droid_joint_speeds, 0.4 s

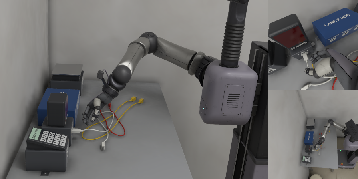R joints 109 32 71 107 70 54 -22, 539 58 75, 24 77 -59, 60 -59 -54, 23, tips 13 22 104, 20 57 105, 5 57 105, -9 34 56. Torso joints 698. Base. Camera 495 1254 649, -8 -93 -35, -100 6 6

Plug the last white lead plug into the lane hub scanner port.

[0.09, -0.02, -0.10, 0.09, -0.18, -0.12, -0.44, 0.71, 0.000, 0.000, 0.000, 0.000, 0.000, 0.000, 0.000, 0.000, 0.000, 0.000, 0.000, 0.000, 0.000, 0.000, 0.000, 0.000]
